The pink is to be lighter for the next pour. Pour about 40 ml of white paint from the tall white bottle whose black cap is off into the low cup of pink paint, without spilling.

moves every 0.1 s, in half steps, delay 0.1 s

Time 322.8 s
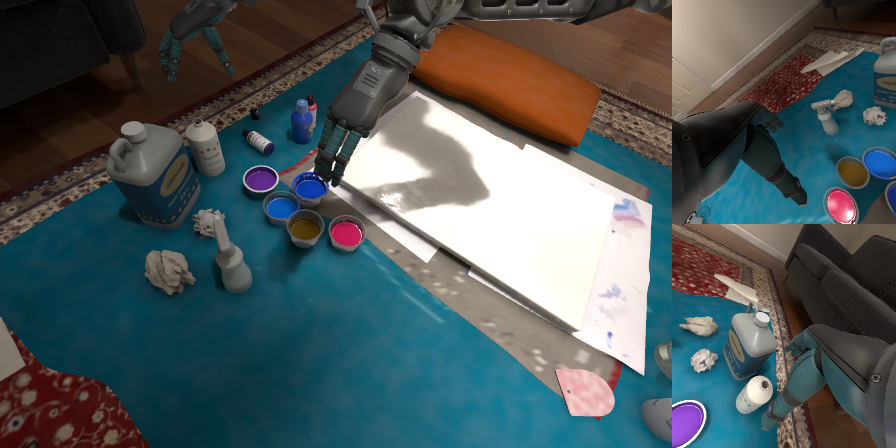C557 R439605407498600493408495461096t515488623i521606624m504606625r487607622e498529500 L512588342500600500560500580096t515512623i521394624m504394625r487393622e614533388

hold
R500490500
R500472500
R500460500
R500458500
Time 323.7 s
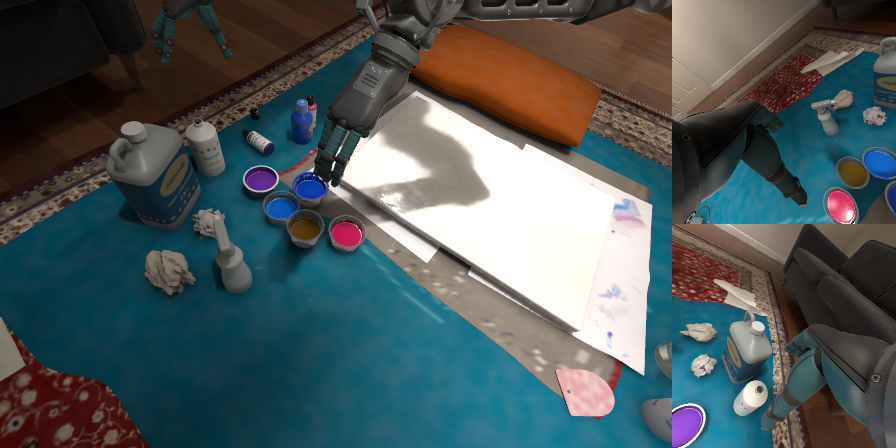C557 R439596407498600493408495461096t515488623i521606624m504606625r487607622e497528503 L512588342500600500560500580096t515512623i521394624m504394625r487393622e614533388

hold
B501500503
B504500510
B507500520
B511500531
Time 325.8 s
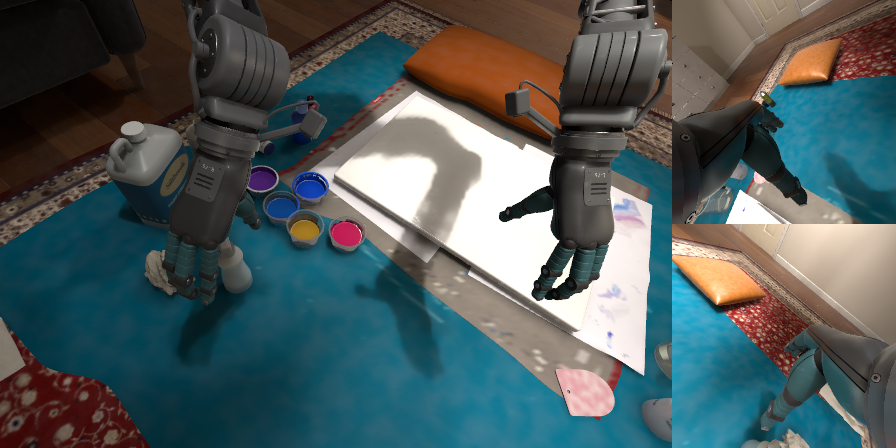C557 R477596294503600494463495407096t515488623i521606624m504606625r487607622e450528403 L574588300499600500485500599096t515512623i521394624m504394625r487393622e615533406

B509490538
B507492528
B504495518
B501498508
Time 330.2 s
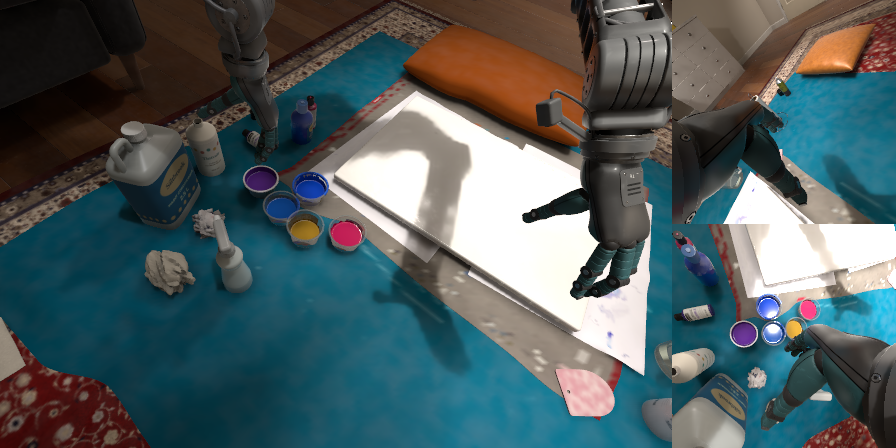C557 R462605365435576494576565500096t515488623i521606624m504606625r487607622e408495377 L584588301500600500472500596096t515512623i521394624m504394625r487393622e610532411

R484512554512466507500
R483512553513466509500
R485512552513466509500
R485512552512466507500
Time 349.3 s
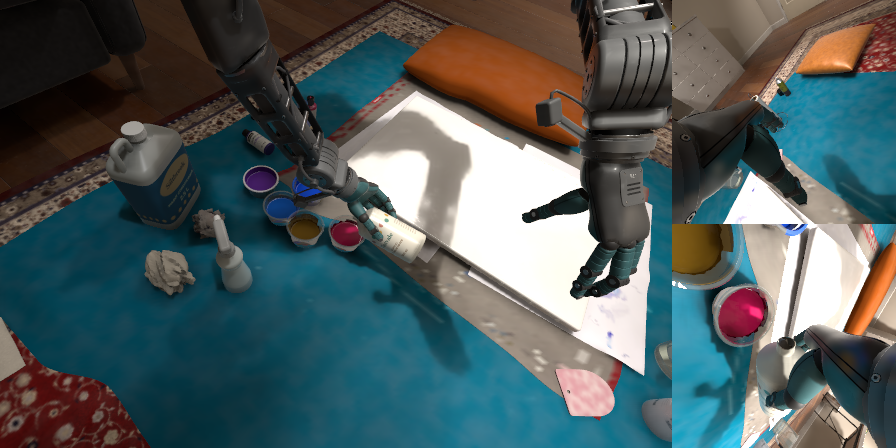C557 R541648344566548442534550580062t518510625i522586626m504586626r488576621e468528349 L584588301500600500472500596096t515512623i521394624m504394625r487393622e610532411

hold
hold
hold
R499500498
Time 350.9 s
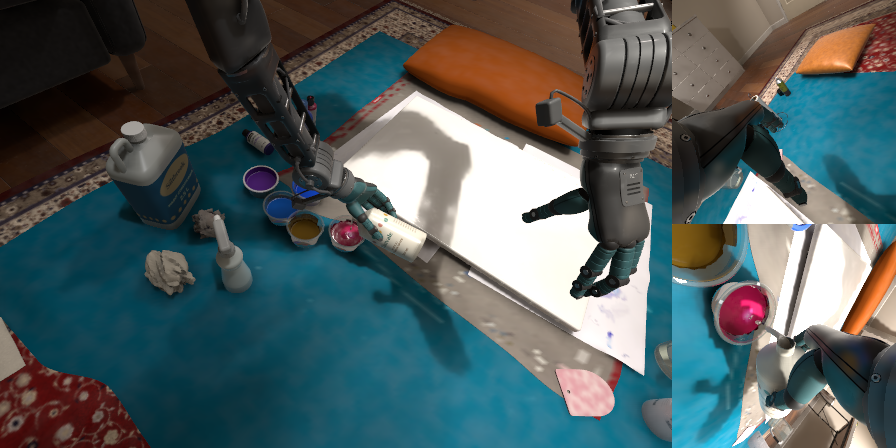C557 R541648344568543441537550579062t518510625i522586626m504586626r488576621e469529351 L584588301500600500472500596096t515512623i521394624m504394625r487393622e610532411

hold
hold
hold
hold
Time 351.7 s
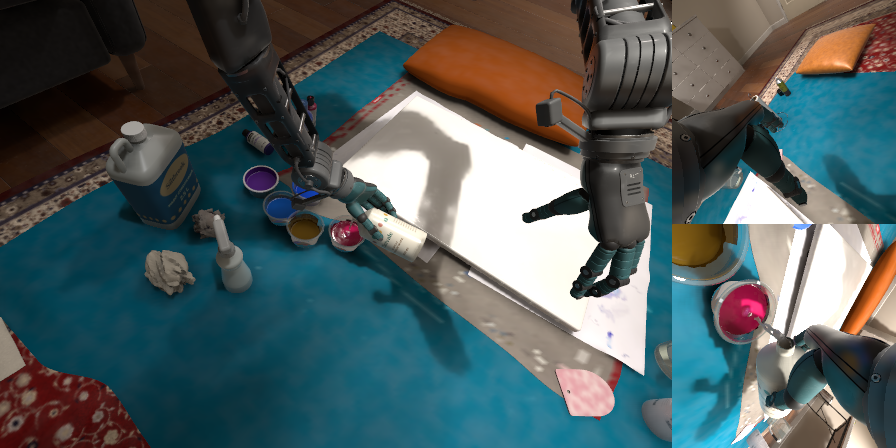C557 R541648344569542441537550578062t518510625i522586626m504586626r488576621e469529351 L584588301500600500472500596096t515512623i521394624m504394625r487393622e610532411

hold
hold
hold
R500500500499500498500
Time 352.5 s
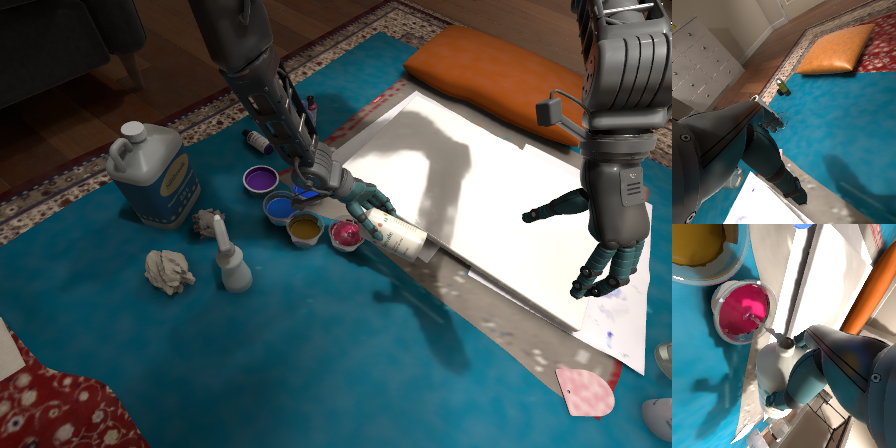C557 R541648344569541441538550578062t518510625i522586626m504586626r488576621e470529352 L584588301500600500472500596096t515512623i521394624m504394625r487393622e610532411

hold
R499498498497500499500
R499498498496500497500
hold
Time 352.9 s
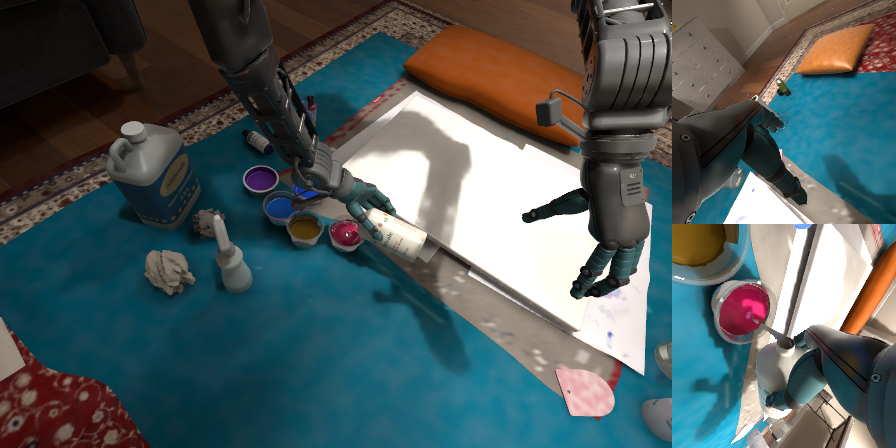C557 R541648344569541440538550578062t518510625i522586626m504586626r488576621e470529352 L584588301500600500472500596096t515512623i521394624m504394625r487393622e610532411

hold
hold
hold
hold
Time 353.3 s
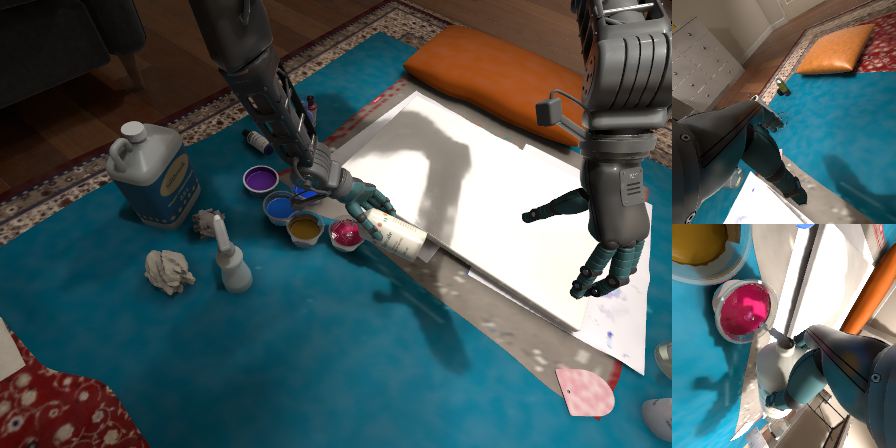C557 R541648344570540440538550578062t518510625i522586626m504586626r488576621e470529352 L584588301500600500472500596096t515512623i521394624m504394625r487393622e610532411

R500498500499500498500
hold
hold
hold
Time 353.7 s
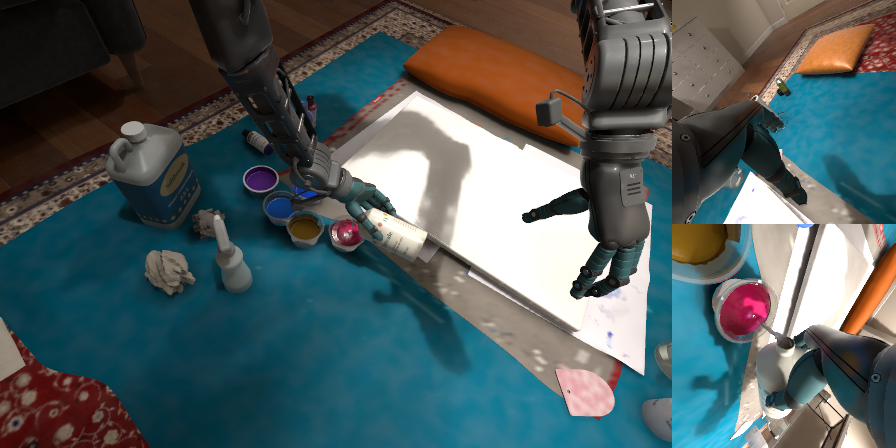C557 R541648344570539440538550577062t518510625i522586626m504586626r488576621e470529353 L584588301500600500472500596096t515512623i521394624m504394625r487393622e610532411

hold
hold
hold
hold
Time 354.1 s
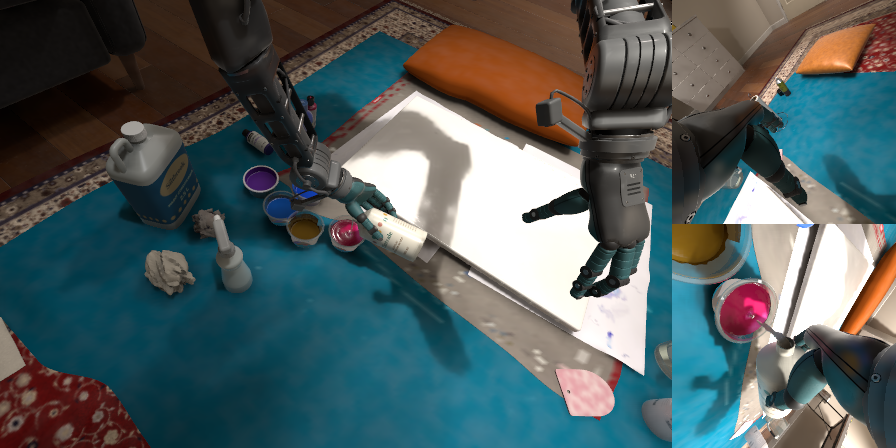C557 R541648344570539440538550577062t518510625i522586626m504586626r488576621e470529353 L584588301500600500472500596096t515512623i521394624m504394625r487393622e610532411

hold
hold
R500500500501500502500
R500500500506500513500
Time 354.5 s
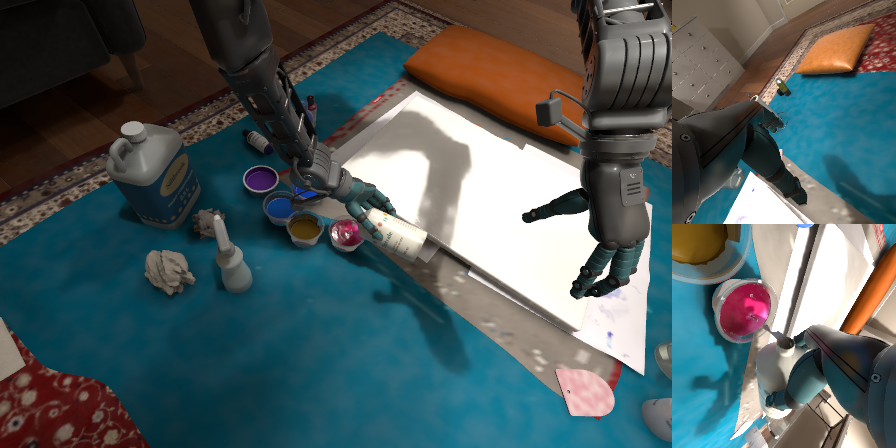C557 R541648344570539440538550577062t518510625i522586626m504586626r488576621e470529353 L584588301500600500472500596096t515512623i521394624m504394625r487393622e610532411

R502500499513500523500
R501496497515500526500
R499494498513500527500
R498492501510500522500
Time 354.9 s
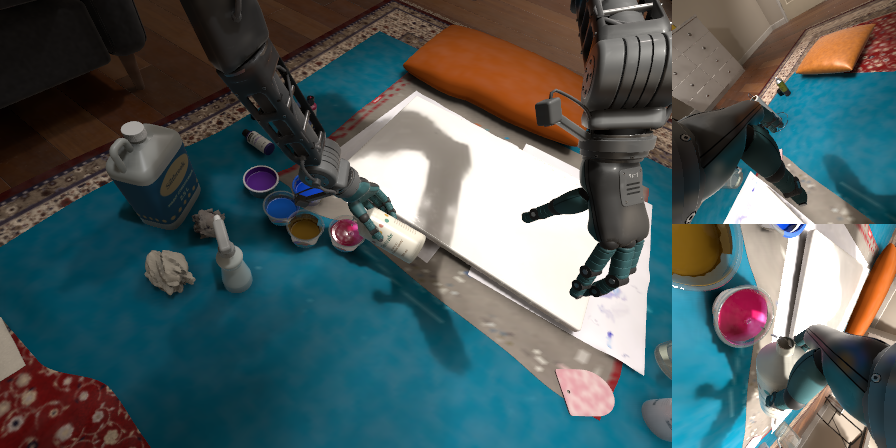C557 R541648344563553443531549581062t518510625i522586626m504586626r488576621e467527348 L584588301500600500472500596096t515512623i521394624m504394625r487393622e610532411

R499492503507500514500
hold
hold
R499498498
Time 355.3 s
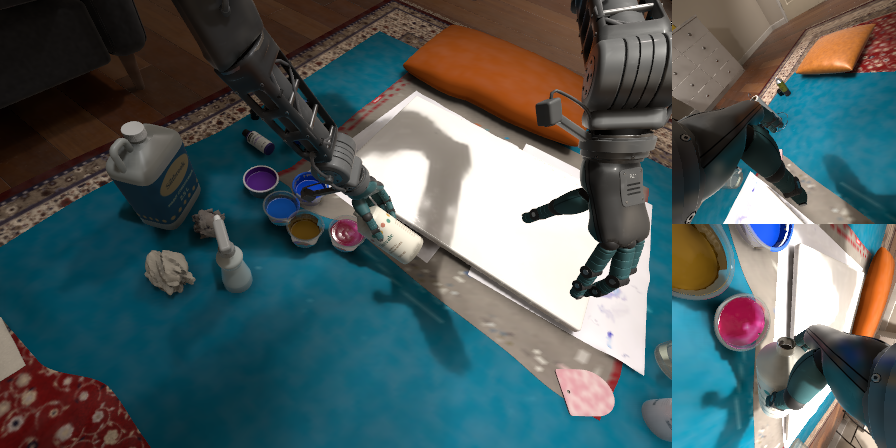C557 R540648345556563447526548584062t518510625i522586626m504586626r488576621e464526345 L584588301500600500472500596096t515512623i521394624m504394625r487393622e610532411

hold
hold
hold
hold
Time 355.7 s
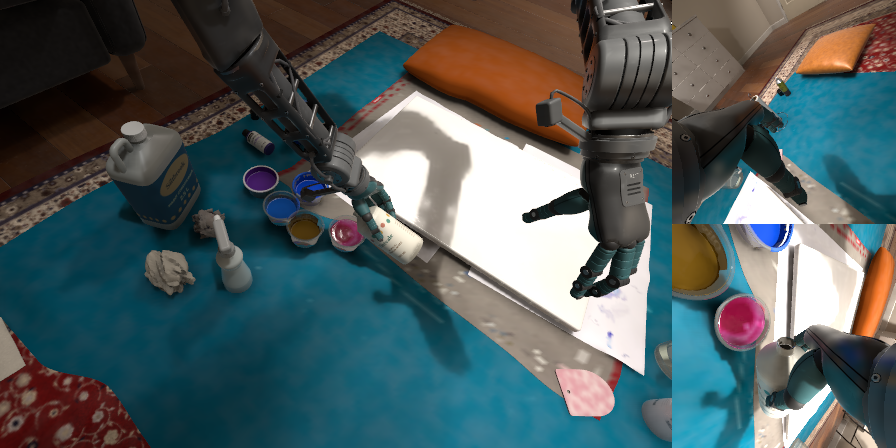C557 R540648344556563447526548584062t518510625i522586626m504586626r488576621e464526345 L584588301500600500472500596096t515512623i521394624m504394625r487393622e610532411

hold
hold
hold
hold
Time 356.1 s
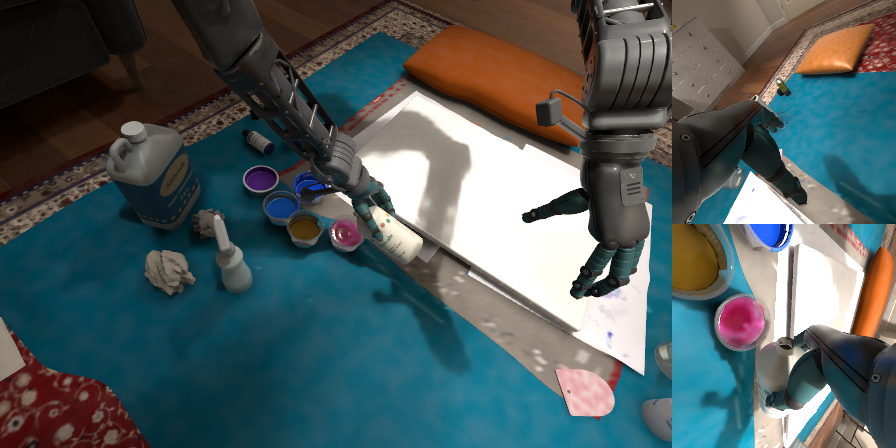C557 R540648344556563447526548584062t518510625i522586626m504586626r488576621e464526345 L584588301500600500472500596096t515512623i521394624m504394625r487393622e610532411

hold
hold
hold
hold
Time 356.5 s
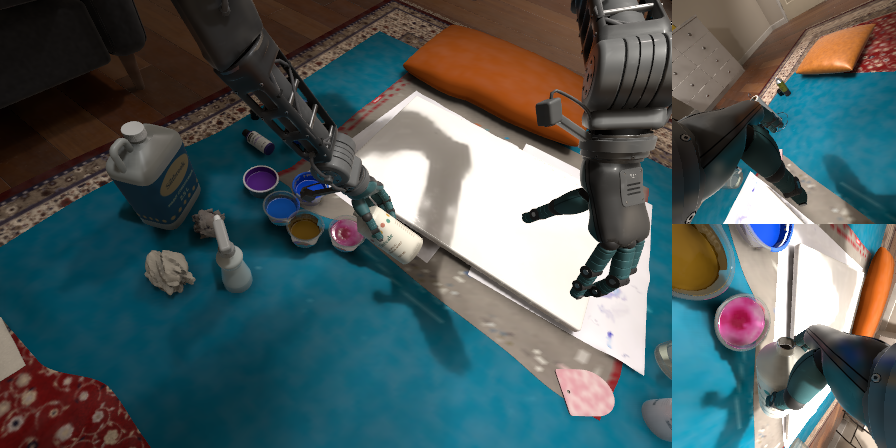C557 R540648344556563447526548584062t518510625i522586626m504586626r488576621e464526345 L584588301500600500472500596096t515512623i521394624m504394625r487393622e610532411

hold
hold
hold
hold
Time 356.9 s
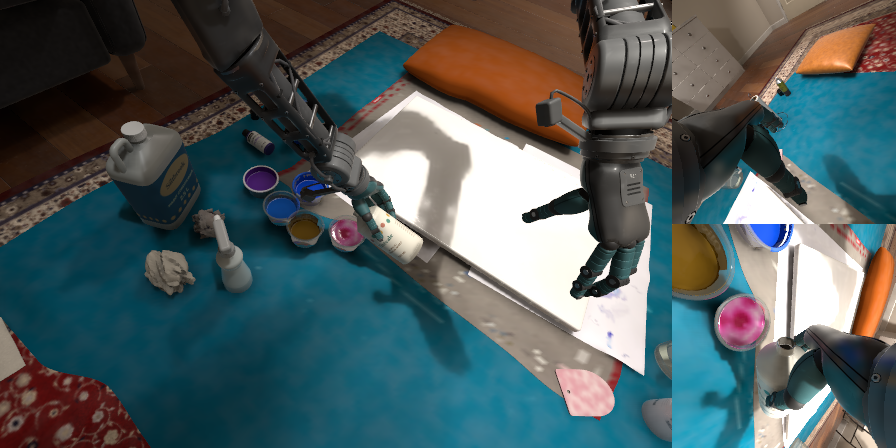C557 R540648344556563447526548584062t518510625i522586626m504586626r488576621e464526345 L584588301500600500472500596096t515512623i521394624m504394625r487393622e610532411

hold
hold
hold
hold
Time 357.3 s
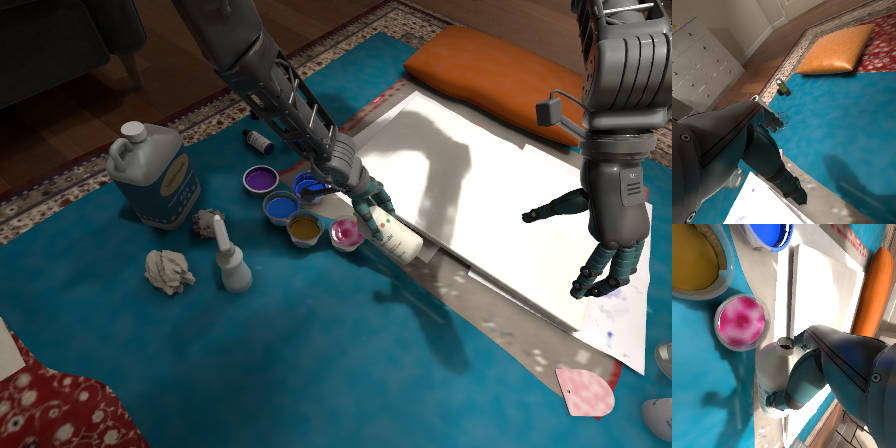C557 R540648344556563447526548584062t518510625i522586626m504586626r488576621e464526345 L584588301500600500472500596096t515512623i521394624m504394625r487393622e610532411

hold
hold
hold
hold
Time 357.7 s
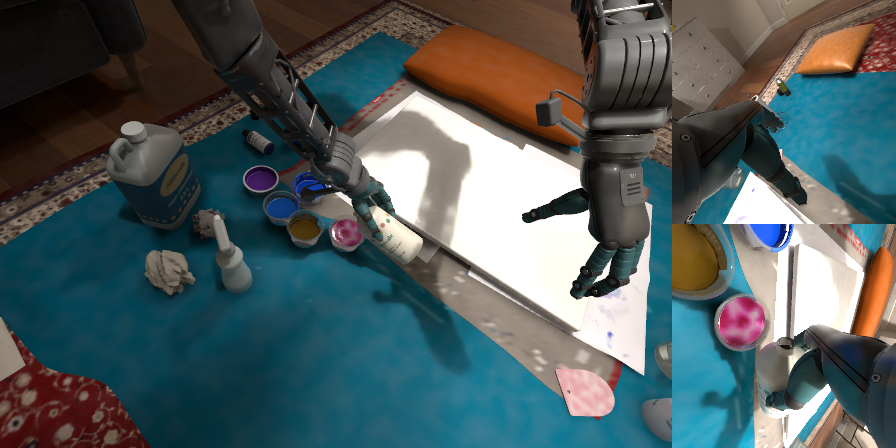C557 R540648344556563447526548584062t518510625i522586626m504586626r488576621e464526345 L584588301500600500472500596096t515512623i521394624m504394625r487393622e610532411

hold
hold
hold
hold
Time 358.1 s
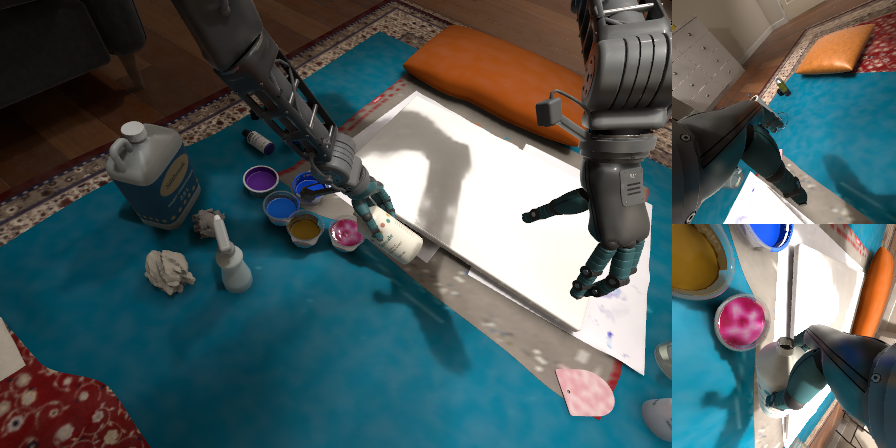C557 R540648344556563447526548584062t518510625i522586626m504586626r488576621e464526345 L584588301500600500472500596096t515512623i521394624m504394625r487393622e610532411

R498496501502498504500
R498490501505498511500
R496484500511500519500
R496478500516500528500
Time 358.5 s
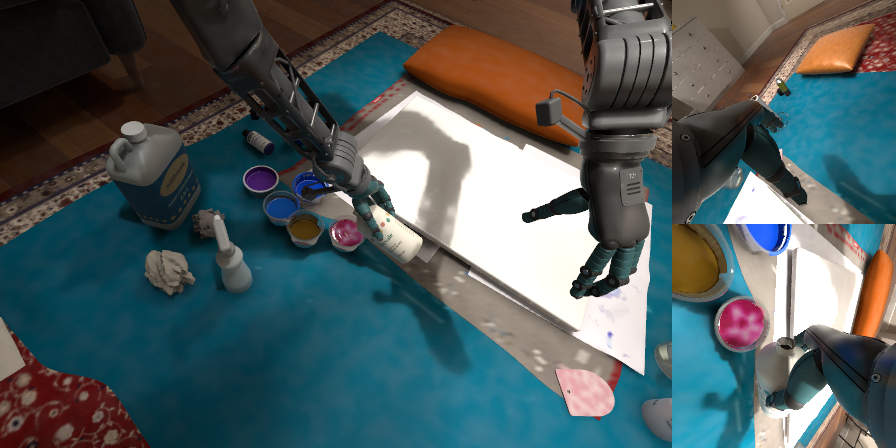C557 R540647345554566448523547585062t518510625i522586626m504586626r488576621e463525344 L584588301500600500472500596096t515512623i521394624m504394625r487393622e610532411

R495474503516500532500
R495472503516500532500
R493470503516500532500
R491466504516498532500
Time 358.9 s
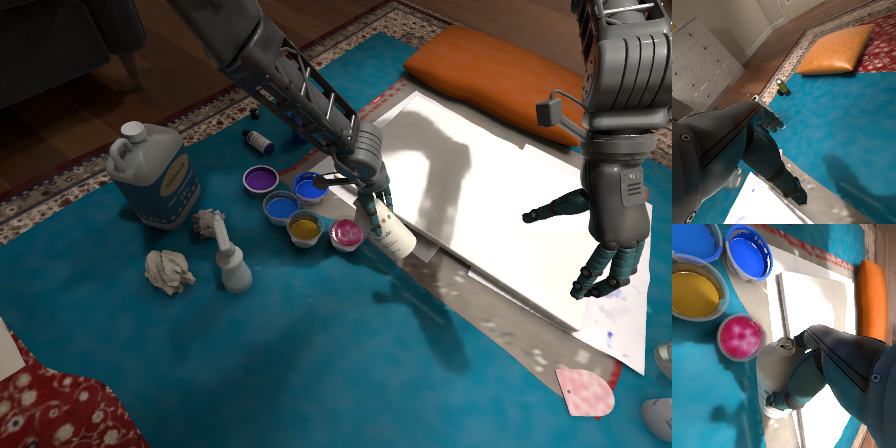C557 R538643346537582457513541590062t518510625i522586626m504586626r488576621e462523340 L584588301500600500472500596096t515512623i521394624m504394625r487393622e610532411

R484464508516498532500
R475460512516498532500
R454458524515494531500
R433456537513488527500
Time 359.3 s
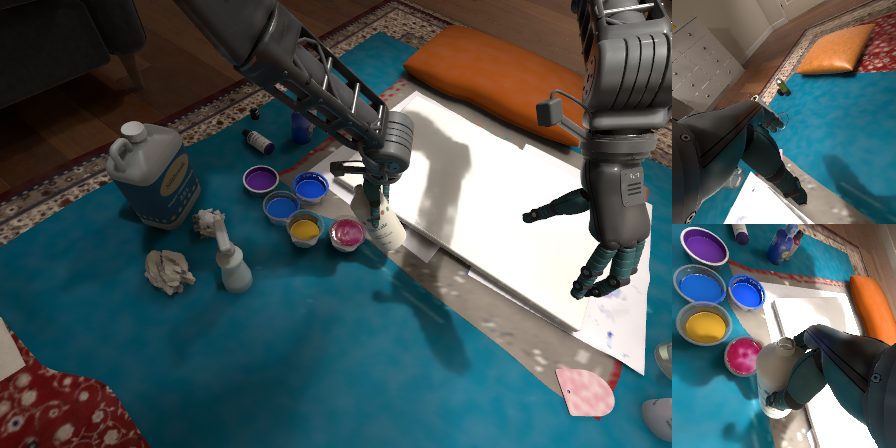C557 R533635348516593468503532595062t517509625i522586626m504586626r488576621e464520334 L584588301500600500472500596096t515512623i521394624m504394625r487393622e610532411

R417458545509484522500
R412462547506484517500
R411466550505484515500
R413468549504484513500
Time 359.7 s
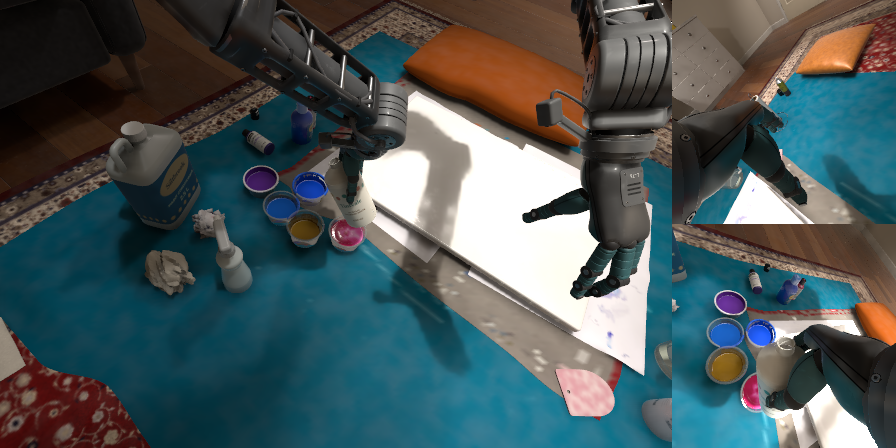C557 R517627357503597475488525596062t517509625i522586626m504586626r488576621e456516331 L584588301500600500472500596096t515512623i521394624m504394625r487393622e610532411

R414470548504482513500
R413470549503482516500
R411472550503482516500
R410474553503484516500
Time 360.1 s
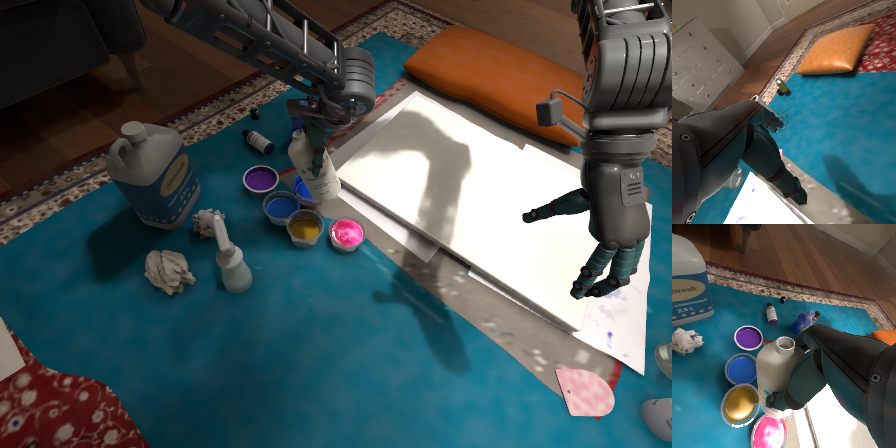C557 R497620368495597478473520594062t517509625i522586626m504586626r488576621e446512331 L584588301500600500472500596096t515512623i521394624m504394625r487393622e610532411

R410476553502484514500
R410478553502482514500
R409482551502482517500
R411482550500482518500
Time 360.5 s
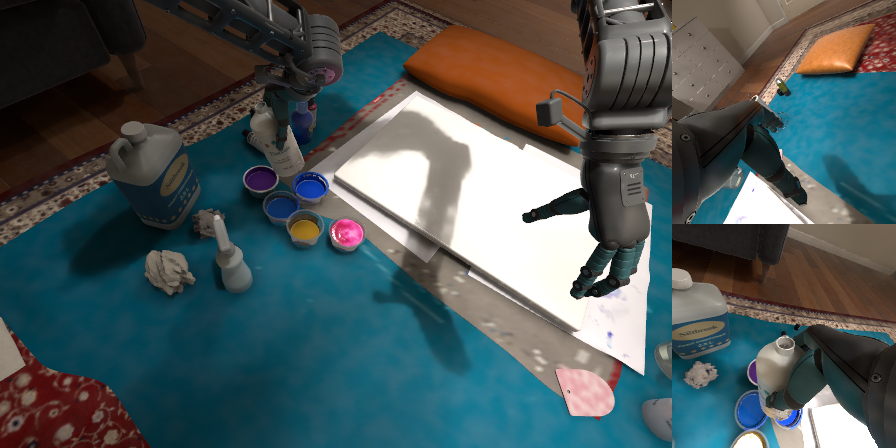C557 R477615379487597479459514590062t517509625i522586626m504586626r488576621e438509333 L584588301500600500472500596096t515512623i521394624m504394625r487393622e610532411

R412484552501482515500
R410486553501484515500e468500531
R408488553499484516500e468502540
R406490554499482516500e466502550
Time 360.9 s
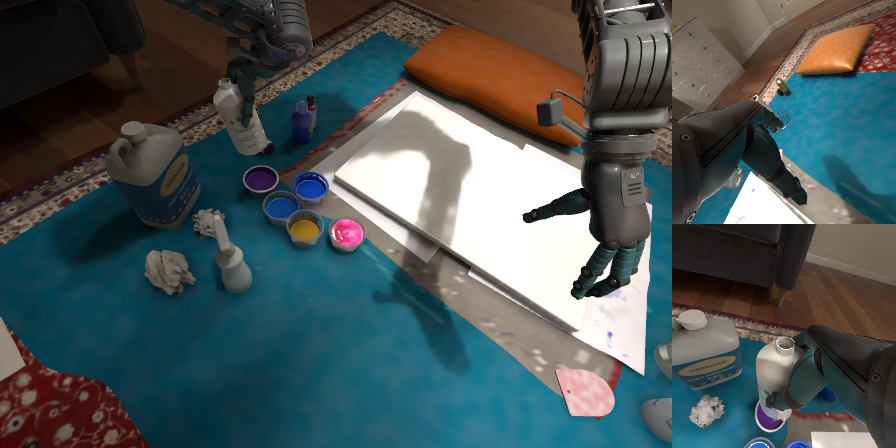C557 R458612389479595477446509584062t517509625i521586626m504586626r488576621e432508338 L584588301500600500472500596096t515512623i521394624m504394625r487393622e610533411

R408496553499482516500e474506548
R412508552496482515500e481512549
R428538544497486512500e498524552
R447568532498490510500
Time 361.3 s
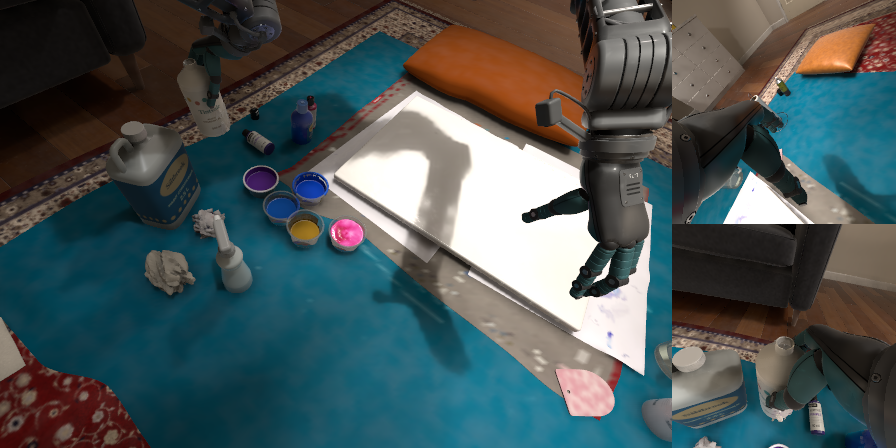C557 R437612401471591472435503576062t517509625i521586626m504586626r488576621e426509348 L584588301500600500472500596096t515512623i521394624m504394625r487393622e610533411

R473590518
R492598506501498502500
R501594502
R502584499
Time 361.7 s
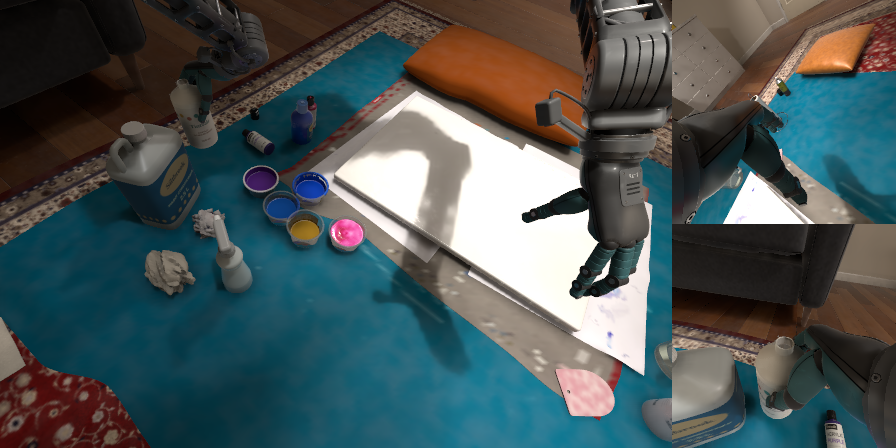C557 R429630405468590469431500572062t517509625i521586626m504586626r488576621e434519358 L584588301500600500472500596096t515512623i521394624m504394625r487393622e610533411

R500570500
R498560501
R501546502
R502536499
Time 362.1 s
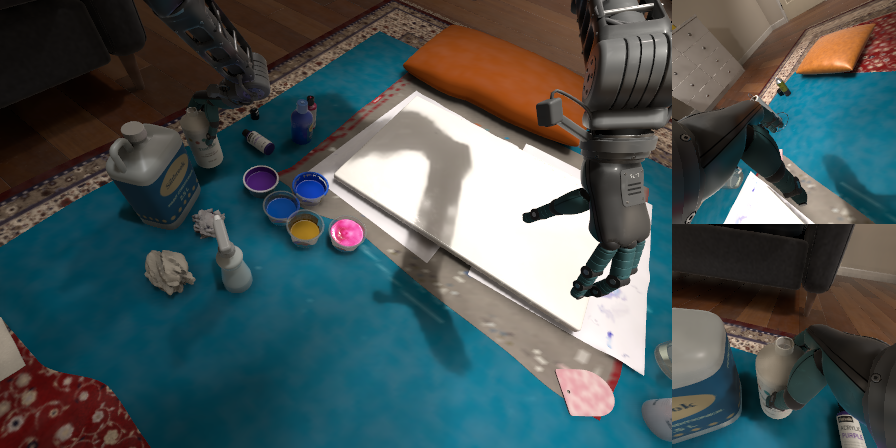C557 R429646405468590470431500572062t517509625i521586626m504586626r488576621e446527367 L584588301500600500472500596096t515512623i521394624m504394625r487393622e610533411

R500524500
R498514501
hold
hold
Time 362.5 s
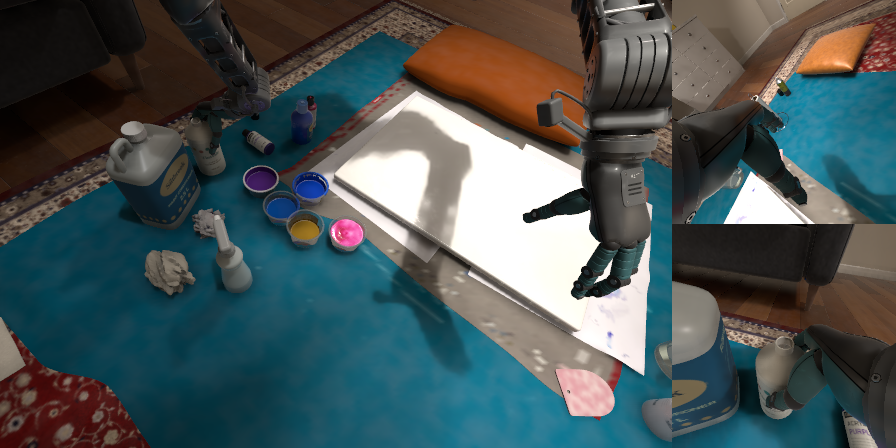C557 R430653405468590470431500572062t517509625i521586626m504586626r488576621e451529372 L585588301500600500472500596096t515512623i521394624m504394625r487393622e610533411

hold
hold
R499502498t501529495i499483498m500489498r500497500
Rt501500500i500499500m500499500r500499500
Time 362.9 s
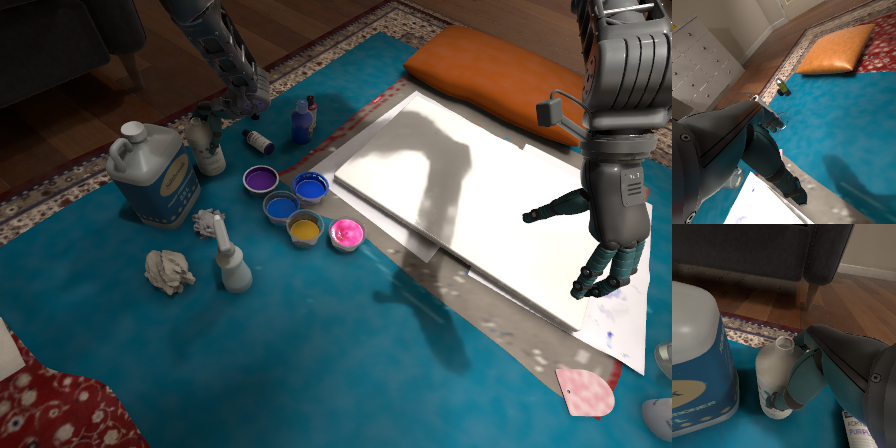C557 R430652405468590470431500572062t517509625i521586625m504586626r488576621e451529372 L584588301500600500472500596096t515512623i521394624m504394625r487393622e610533411

Rt500498500i500502500m500502500r500502500
Rt500497500i500504500m500505500r500505500
Rt499489499i500511500m500511500r500512501
Rt499479497i500518499m500519500r501525500
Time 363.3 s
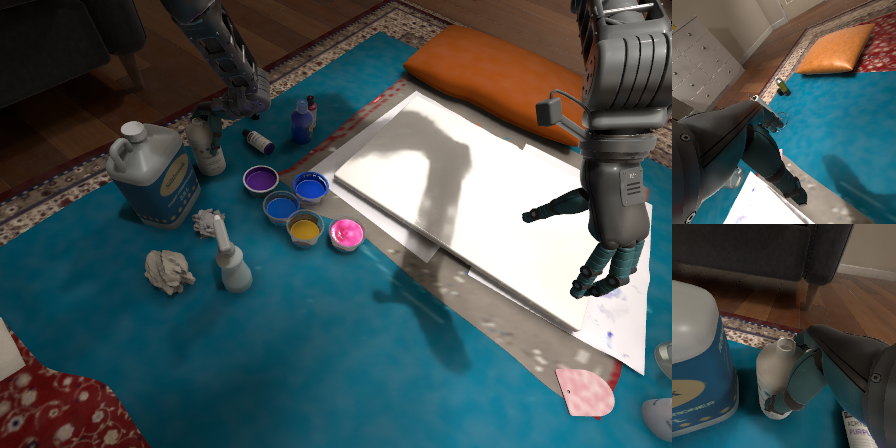C557 R430653405468590470431500572068t517505624i521588625m504588626r487578621e451529372 L584588301500600500472500596096t515512623i521394624m504394625r487393622e610533411

Rt499484498i500514499r500524500
Rt499493499i500506499m500506499r500515499
Rt499501501i500499500
hold
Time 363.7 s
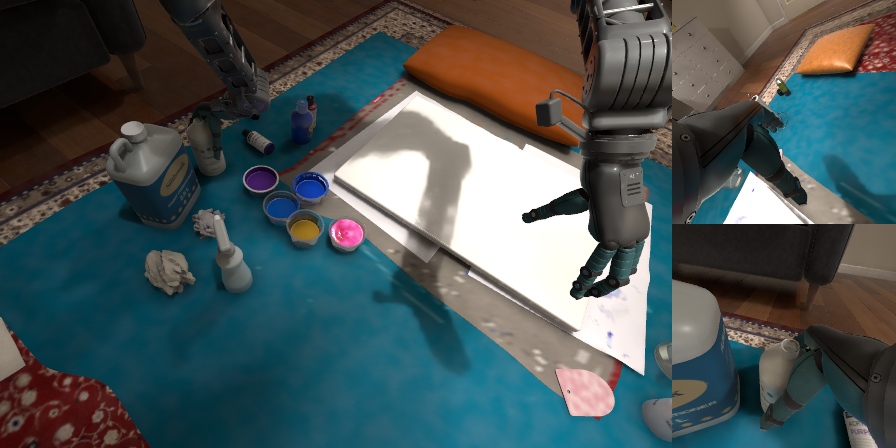C557 R429653405468590470431500572096t516487622i521605624m504606626r488604621e451529372 L584588301500600500472500596096t515512623i521394624m504394625r487393622e610533411

hold
Rt500501500
hold
hold
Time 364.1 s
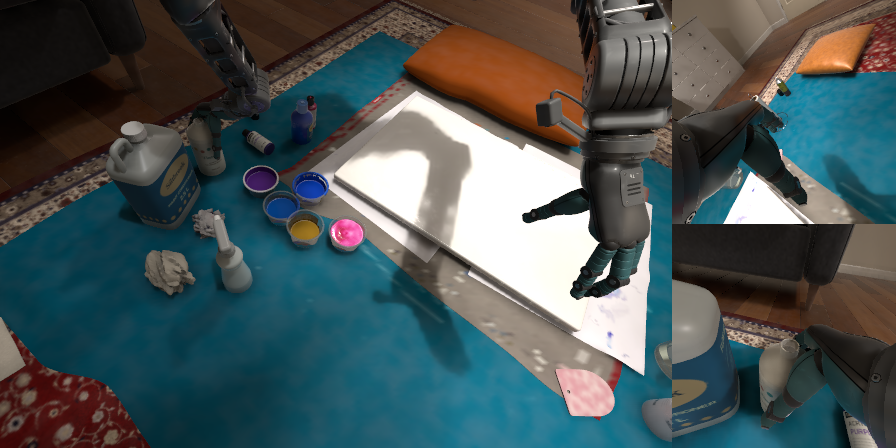C557 R429653405468590470431500572096t515489623i521604625m504604625r488605621e451529372 L584588301500600500472500596096t515512623i521394624m504394625r487393622e610533411

hold
hold
hold
R499500503
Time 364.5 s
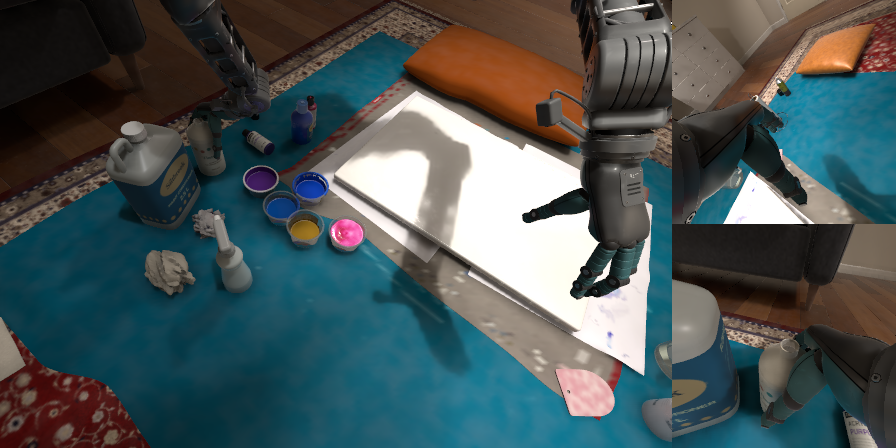C557 R430653405468590470431500572096t515489623i521604625m504604625r488605621e451529372 L584588301500600500472500596096t515512623i521394624m504394625r487393622e610533411

hold
hold
hold
R503492501t500499500i500502500m500502500r500502501
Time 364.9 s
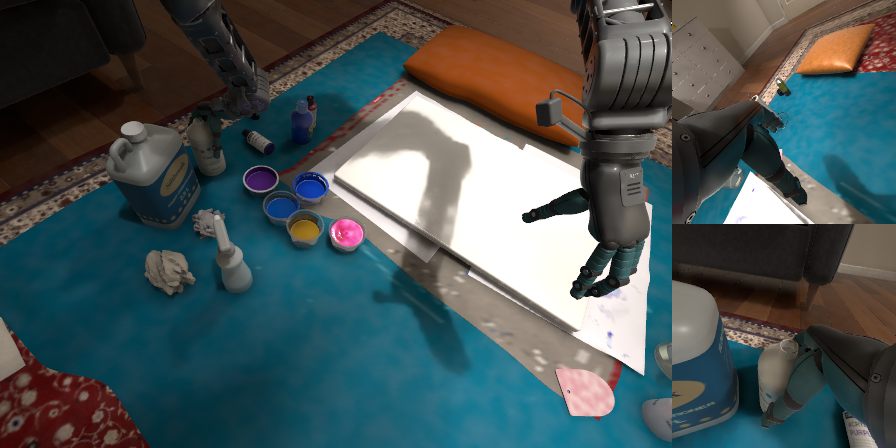C557 R429653405468590470431500572096t515489623i521604625m504604625r488605621e452529372 L584588301500600500472500596096t515512623i521394624m504394625r487393622e610533411

R506482504
R511468508
R513454514
R519434520
